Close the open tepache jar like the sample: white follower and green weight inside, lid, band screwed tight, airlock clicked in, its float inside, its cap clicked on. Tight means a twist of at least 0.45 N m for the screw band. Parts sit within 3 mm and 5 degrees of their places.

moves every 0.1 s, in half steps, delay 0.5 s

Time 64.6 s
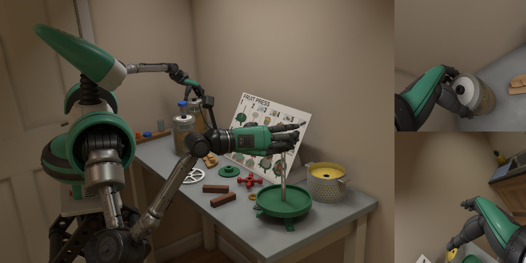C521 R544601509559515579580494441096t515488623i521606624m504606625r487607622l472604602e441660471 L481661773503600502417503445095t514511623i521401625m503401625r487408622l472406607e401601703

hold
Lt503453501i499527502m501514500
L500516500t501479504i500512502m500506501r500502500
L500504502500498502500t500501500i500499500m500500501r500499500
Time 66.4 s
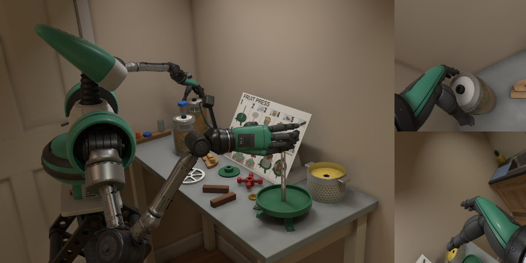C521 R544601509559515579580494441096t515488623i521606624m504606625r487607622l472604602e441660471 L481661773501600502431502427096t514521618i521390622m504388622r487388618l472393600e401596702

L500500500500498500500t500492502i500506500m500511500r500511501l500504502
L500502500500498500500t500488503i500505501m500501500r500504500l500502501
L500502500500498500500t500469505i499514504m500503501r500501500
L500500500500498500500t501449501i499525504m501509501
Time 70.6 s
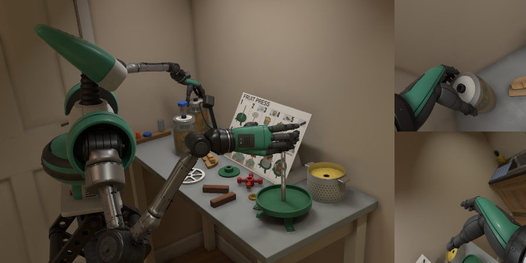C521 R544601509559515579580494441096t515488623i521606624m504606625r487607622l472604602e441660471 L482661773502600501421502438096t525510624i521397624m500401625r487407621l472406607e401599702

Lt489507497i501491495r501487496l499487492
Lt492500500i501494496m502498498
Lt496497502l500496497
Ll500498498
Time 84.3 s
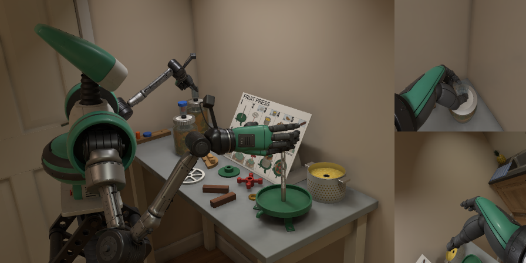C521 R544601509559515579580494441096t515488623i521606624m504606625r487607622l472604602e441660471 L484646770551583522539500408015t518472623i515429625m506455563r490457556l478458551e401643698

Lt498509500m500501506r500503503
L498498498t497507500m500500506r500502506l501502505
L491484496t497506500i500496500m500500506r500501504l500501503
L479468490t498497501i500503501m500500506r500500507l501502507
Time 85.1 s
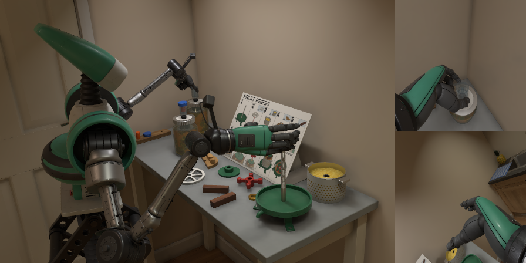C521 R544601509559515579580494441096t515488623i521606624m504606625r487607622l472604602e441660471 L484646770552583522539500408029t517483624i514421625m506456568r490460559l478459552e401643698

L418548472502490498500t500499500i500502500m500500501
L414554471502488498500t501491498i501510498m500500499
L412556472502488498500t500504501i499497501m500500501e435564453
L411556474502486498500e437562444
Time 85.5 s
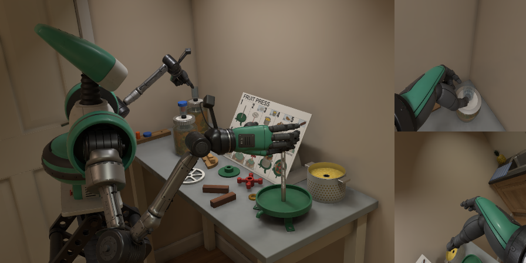C521 R544601509559515579580494441096t515488623i521606624m504606625r487607622l472604602e441660471 L478638767552583523540501408024t515480625i515424626m506457574r490460566l479461559e396641699

L411556474502486498500e439560435
L409556474502486498500i500498500e442556429
L408558472502486498500e443552422
L410558472502486498500e444544418
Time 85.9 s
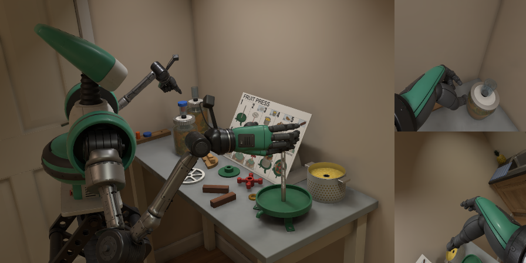C521 R544601509559515579580494441096t515488623i521606624m504606625r487607622l472604602e441660471 L461646762552581527546500411016t515474624i516431625m506457574r490460566l479461559e382651694

L411558474502486498500e447536413
L411558474502488498500e448530409
L411556474501488496500e451524406
L413556474502486498500e456516407
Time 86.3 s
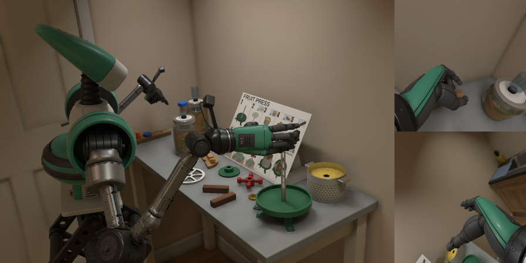C521 R544601509559515579580494441096t515488623i521606624m504606625r487607622l472604602e441660471 L443657757551579533554501416019t515477624i515429626m506457574r490460566l479461559e369663681

L417552475502486498500e463508412
L426546477502488498500e470504418
L441536484502492498500e477500438
L461526488502494498500e475490460
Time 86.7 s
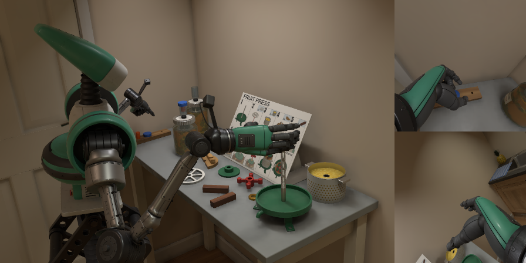C521 R544601509559515579580494441096t515488623i521606624m504606625r487607622l472604602e441660471 L424669751549578539562501421020t515478625i515429625m506457574r490460566l479461559e358671663

L480514494e480488484
Le491494496
L500502500
L500500500
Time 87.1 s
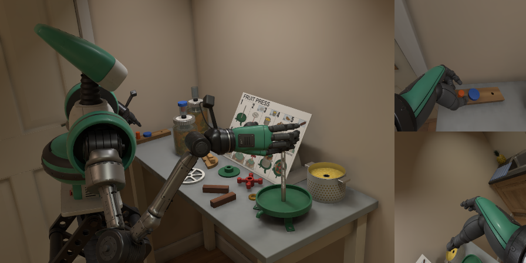C521 R544601509559515579580494441096t515488623i521606624m504606625r487607622l472604602e441660471 L406679746547576545569500428020t515478625i515429625m506457574r490460566l479461559e350673645

hold
hold
L508512509
L517524515
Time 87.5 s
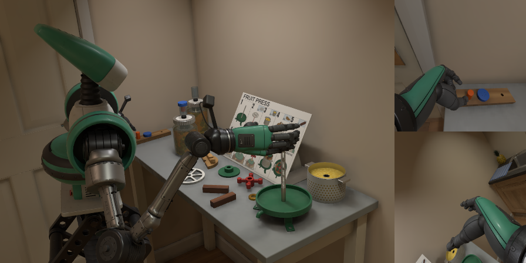C521 R544601509559515579580494441096t515488623i521606624m504606625r487607622l472604602e441660471 L401683745546575547571500429020t515478625i515429625m506457574r490460566l479461559e346671639

L520532518
L520532518t500496500i500503500
L518526519t500494500i500505500
L515520515t500494500
L508512509t500495500i500505500
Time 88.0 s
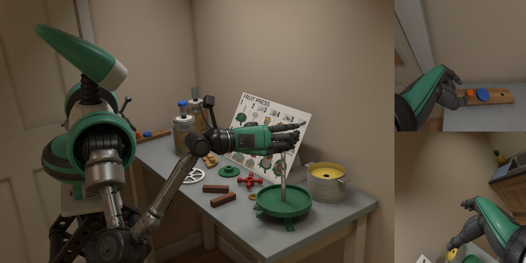C521 R544601509559515579580494441096t515488623i521606624m504606625r487607622l472604602e441660471 L402684746546575546571500429020t515478625i515429625m506457574r490460566l479461559e347672640

Lt500495500i500505500
L500502500t500496500i500505500
Lt500495500i500506500
Lt500498499i500503499
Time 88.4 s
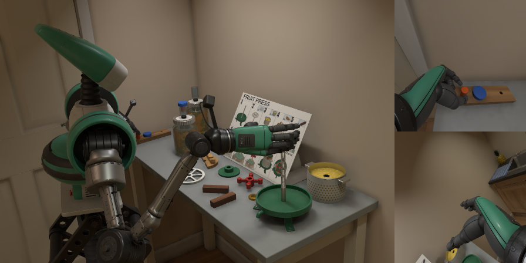C521 R544601509559515579580494441096t515488623i521606624m504606625r487607622l472604602e441660471 L406690749546575546571500429014t515474625i515432626m506457574r490460566l479461559e351674643

Lt500493498i501507498m500500498r500500498l500500499
Lt500491497i501509497m500500497r500500497l501500497
hold
L500488500t501490497m500500497r500500497
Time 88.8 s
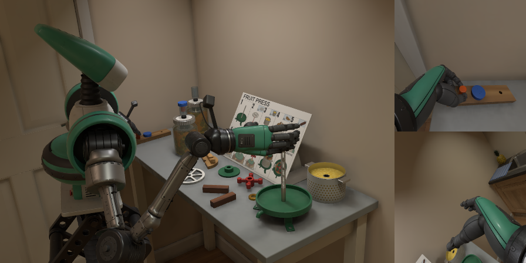C521 R544601509559515579580494441096t515488623i521606624m504606625r487607622l472604602e441660471 L407692750546575546571500429008t515469625i515436626m506457574r490460566l479461559e352674643

L500468500m500500497r500500497l501499498e493492514
L506448501t501491498m500500497l501500498e493490526
L519438504500504500500i502509497m500500497r500500497l500500498
L539434510500506500500m500500497l500500498
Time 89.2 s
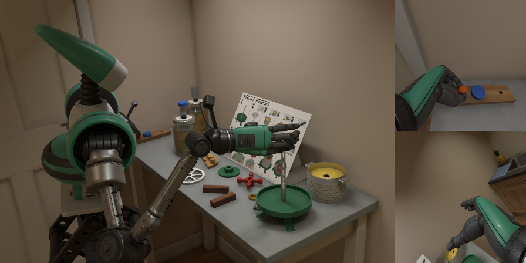C521 R544601509559515579580494441096t515488623i521606624m504606625r487607622l472604602e441660471 L407692750546575546571500429007t515469624i515438626m506457572r490460564l479461558e352674643

L563434515500510502500m500500497r500500497l500500498
L579436518500514502500e533486579
L586436521500514500500m500500497r499499498l500499498e536480584
L586434521500514500500e542474583
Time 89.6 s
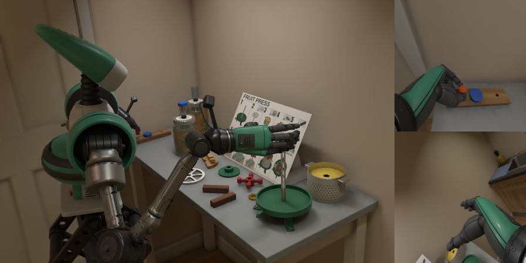C521 R544601509559515579580494441096t515488623i521606624m504606625r487607622l472604602e441660471 L407685750547575546571500429006t515468624i515438626m506456569r491460561l480461555e351673646

L584434521500514500500e548470582
L584434521500514500500m500499498r500498499l500499499e549464577
L584436521498514500500e551460575
L586432521500516500500e550452571
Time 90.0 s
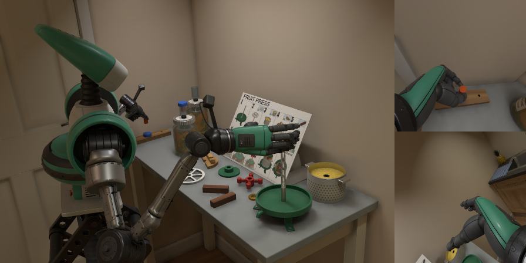C521 R544601509559515579580494441096t515488623i521606624m504606625r487607622l472604602e441660471 L421671753549576543565501424006t515469625i516438625m507456566r491460558l479461553e356672659

L586434521500516500500e549446567
L584434521500514498500e550440561
L584434521500514498500e549434557
L582436521500514498500
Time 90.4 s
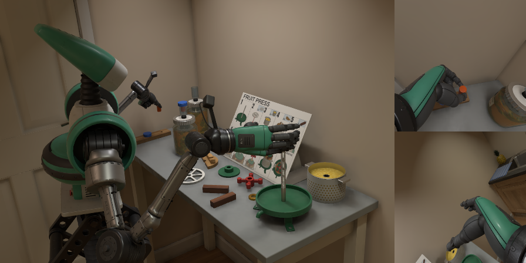C521 R544601509559515579580494441096t515488623i521606624m504606625r487607622l472604602e441660471 L439658758553576537557500418007t515469624i516438625m507456563r490458557l478459551e365666676

L576440521500514500500
L563448517502512500500
L548462512502508498500
L530478506500506498500
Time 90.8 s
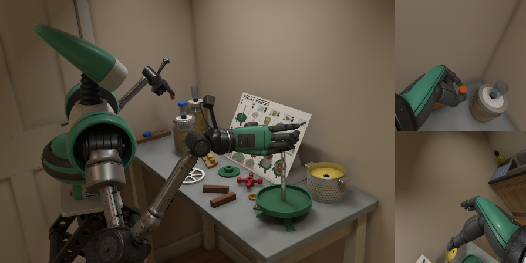C521 R544601509559515579580494441096t515488623i521606624m504606625r487607622l472604602e441660471 L457644762557576531548500412007t515469624i516438625m507455562r490458556l478459551e376654690

L515490503
hold
hold
hold
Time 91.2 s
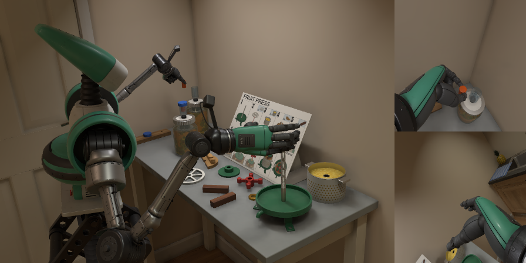C521 R544601509559515579580494441096t515488623i521606624m504606625r487607622l472604602e441660471 L472633766559576526540500409007t515469624i516438625m507455562r490458556l478459551e385640699

hold
hold
hold
L514504507t502492498i500507499m500500501
L530508514t502493498i500506499l500500501
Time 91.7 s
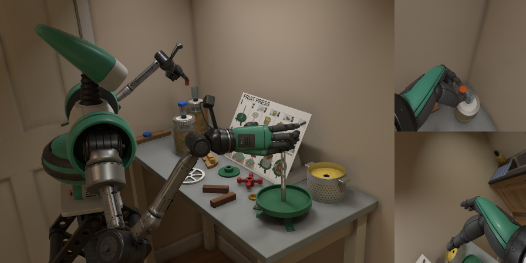C521 R544601509559515579580494441096t515488623i521606624m504606625r487607622l472604602e441660471 L475631766560576525539500408007t515469624i516438625m507455562r490458556l478459551e388638700

L539512518m500500502r500500501
L539514518500498500500t501494498i501506498m500500502r500500502l500500502
L525516513t500495499m500500503
L511520506r500501502l501501502
L502522502
L500522500i500505499m500500502
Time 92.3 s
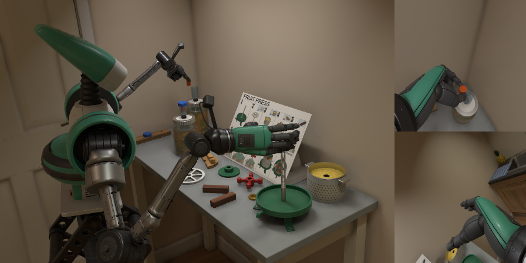C521 R544601509559515579580494441096t515488623i521606624m504606625r487607622l472604602e441660471 L478631768560576525538500408007t516468624i515437626m507455563r490458556l478459551e391637701

L500522500r500500501
L500524500
L500514500t500495499
Ll500500501
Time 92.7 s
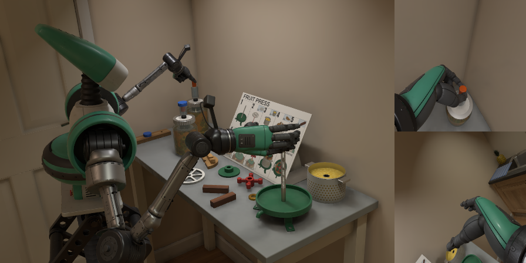C521 R544601509559515579580494441096t515488623i521606624m504606625r487607622l472604602e441660471 L484635770560576525539500408007t516469624i515437625m507456566r490458558l478459553e396638700

hold
L500502500
Lt500497499i501504499
Lt500499500i500501500
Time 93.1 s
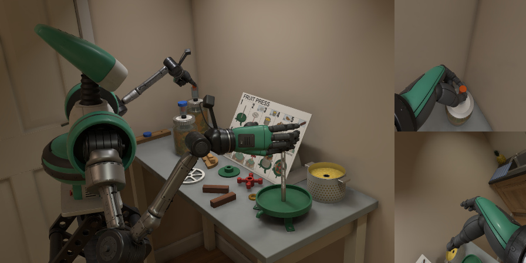C521 R544601509559515579580494441096t515488623i521606624m504606625r487607622l472604602e441660471 L484640770560576525539500408007t516468625i515437626m507456567r490459560l479460554e395640699

Lt500501500i500499500
Lt500501500i499498500
Lt500502500i499497500
Lt500502500i499497500
Lt500504500i499495500
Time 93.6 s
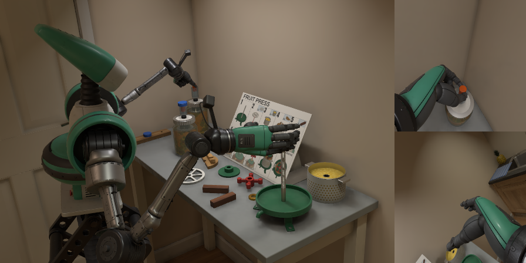C521 R544601509559515579580494441096t515488623i521606624m504606625r487607622l472604602e441660471 L484640770560576526539500408007t516469625i515437626m507456567r490458560l478460555e395640699

Li499494500
Li499493500
hold
Li500501500m500501503r500500502l500500502
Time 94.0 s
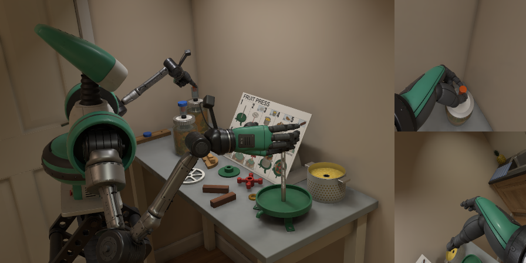C521 R544601509559515579580494441096t515488623i521606624m504606625r487607622l472604602e441660471 L484640770560576526539500408010t516471625i515436626m507456568r490458560l478460555e395640699

Lm500502504r500501504
Lt499500500m500501505r500501505
Li500502500m500500502r500501503l500500502
L500498500m499500502r500500502
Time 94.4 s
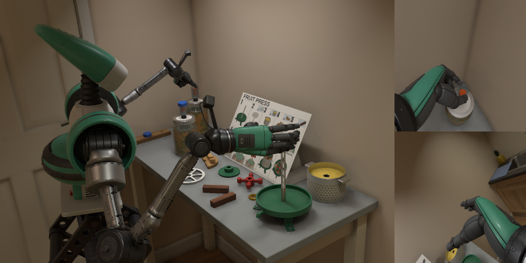C521 R544601509559515579580494441096t515488623i521606624m504606625r487607622l472604602e441660471 L484641770560576525539500408017t516474625i514430625m507456568r490458560l478460555e395640699

Lm499499502
hold
L498496498t500502500i500498500l501501502
L493482495500502500500t500503500i500497500
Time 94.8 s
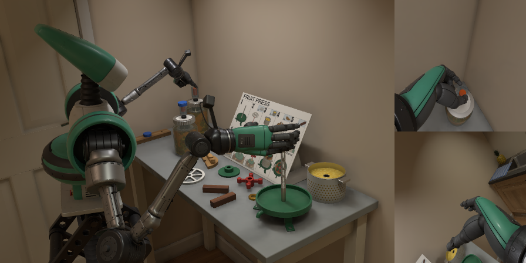C521 R544601509559515579580494441096t515488623i521606624m504606625r487607622l472604602e441660471 L484641770560576525539500408015t515474625i515431625m507457572r490460565l478460557e395640699

L486468493t500502500i500499500l500501501
L490468490496500509500t500506500i500494500
L499476486492500518500t500507500i500494500
L513490483489500527500i500494500l501500500
L521500481488500529500
L523504483488500529500
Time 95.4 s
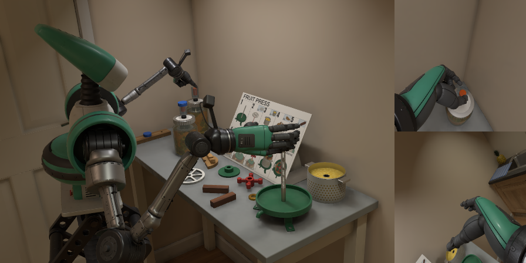C521 R544601509559515579580494441096t515488623i521606624m504606625r487607622l472604602e441660471 L483639770560576525539500408018t515476625i515430626m506456574r490459566l479461560e394640700

L519502486489500527500
L514502487492500520500
L510502490495498513500
L505502495498498509500
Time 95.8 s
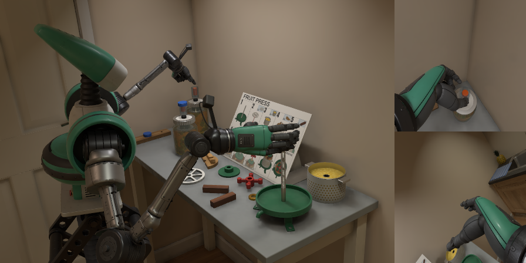C521 R544601509559515579580494441096t515488623i521606624m504606625r487607622l472604602e441660471 L482634767551583521538500408027t515482625i515424626m506456574r490459566l478461560e399636700

L502500500498500502500
hold
hold
hold
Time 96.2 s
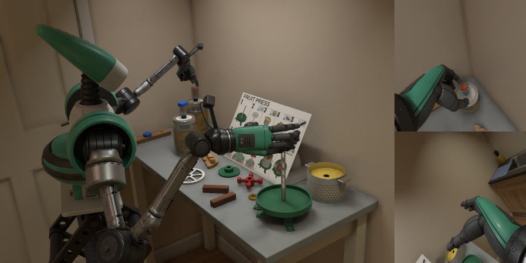C521 R544601509559515579580494441096t515488623i521606624m504606625r487607622l472604602e441660471 L486635763535592515538500407029t515483625i515423626m506456574r490459566l479461560e411632699

hold
hold
L502510500
L504520501
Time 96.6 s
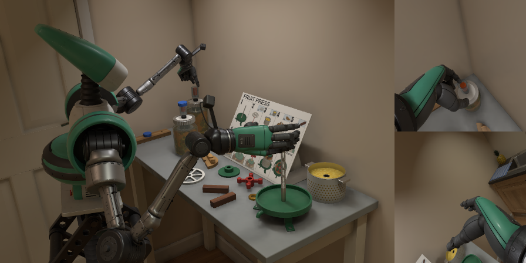C521 R544601509559515579580494441096t515488623i521606624m504606625r487607622l472604602e441660471 L487635763532594513538500408029t515483625i515423626m506456574r490459566l479461560e413631699

L504522501
L502516502
L502512500
L500510498
L500506498
hold
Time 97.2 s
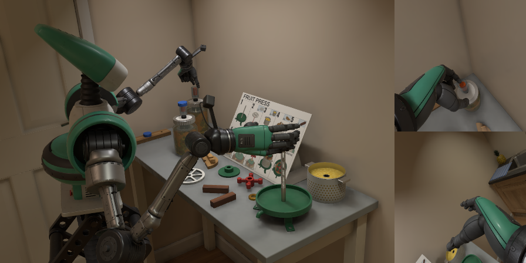C521 R544601509559515579580494441096t515488623i521606624m504606625r487607622l472604602e441660471 L487637763532594513538500408029t515483625i515423626m506456574r490459566l479461560e413632699

hold
hold
hold
hold
